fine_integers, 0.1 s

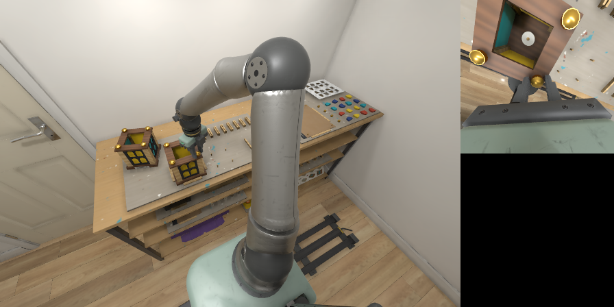R 495 31 168, 0 0 -100, 49 -87 0, 30. Base. Camera 2 116 727, 58 -29 -76, -44 -90 0
49540,3120,16831,-30393,-7946,-20,2962,0,0,0

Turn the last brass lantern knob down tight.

49514,3164,16823,-27596,-14998,-18,2961,1,3,1
